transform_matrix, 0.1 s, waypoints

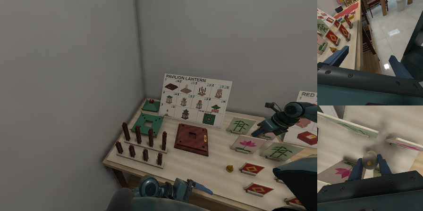R 348 -618 108, 25 -1 -97, -2 -100 0, 39. L 163 -195 58, -44 -81 -39, -60 58 -55, 110. Base. Camera 112 -22 590, 76 -20 -62, -26 -97 0
right matrix: 0.968 -0.018 0.251 0.348 -0.017 -1.000 -0.006 -0.618 0.251 0.002 -0.968 0.108; gripper: 0.039
left matrix: -0.671 -0.600 -0.436 0.163 0.006 0.584 -0.812 -0.195 0.742 -0.547 -0.388 0.058; gripper: 0.110
base: 0.000 0.000 0.000

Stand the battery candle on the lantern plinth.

right matrix: 0.968 -0.016 0.250 0.377 -0.016 -1.000 -0.002 -0.547 0.250 -0.002 -0.968 0.134; gripper: 0.028
left matrix: -0.671 -0.600 -0.436 0.163 0.006 0.584 -0.812 -0.194 0.742 -0.547 -0.388 0.058
